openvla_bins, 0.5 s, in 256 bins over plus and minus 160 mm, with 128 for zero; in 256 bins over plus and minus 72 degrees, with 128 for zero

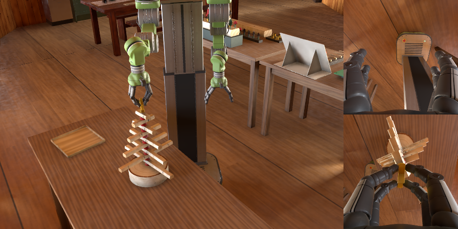R -138 -58 1608, 5 87 49, -93 22 -30, 10, tips 18 -11 147, 18 16 147, -18 11 147, -18 -15 147. L 275 -86 2080, 5 87 48, -100 7 -2, 126, tips 18 74 147, 18 -74 147, -18 -74 147, -18 74 147. Base. Camera 1131, -6 -87 -48

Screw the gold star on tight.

128 128 129 128 133 131 0 128 146 117 128 99 111 128 102 111 128 157 112 128 128 128 128 128 128 255 128 128 128 128 128 128 128 128 128 128 128 128 128 128 128
